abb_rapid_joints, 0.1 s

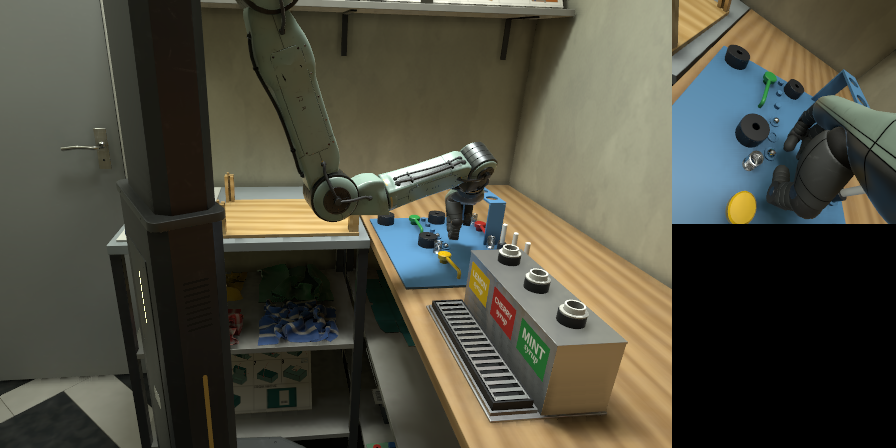R joints 17 12 93 32 -88 -61, 588 -36 56, -1 -1 -100, 68 73 -2, 12, tips 23 34 129, 24 78 131, 8 53 89, -13 49 79. Torso joints 771. Base. Camera -309 -800 533, 53 77 -37, 83 -56 3
MoveAbsJ [17.1,12.1,92.9,32.0,-87.9,-60.5], vmax, fine, tool0;
g_MoveTo 12.2;
Set_thumb [22.6,34.2,128.9];
Set_index [23.6,78.4,130.6];
Set_middle [7.7,52.5,89.1];
Set_ring [-13.4,48.6,79.5];
Set_torso [771.3];
Set_base [0.0,0.0,0.0];

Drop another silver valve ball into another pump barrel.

MoveAbsJ [15.1,14.3,87.7,33.9,-87.5,-65.8], vmax, fine, tool0;
g_MoveTo 12.7;
Set_thumb [22.7,34.2,128.9];
Set_index [23.3,78.6,130.5];
Set_middle [7.4,52.6,88.6];
Set_ring [-13.4,48.5,79.5];
Set_base [0.2,0.0,0.0];
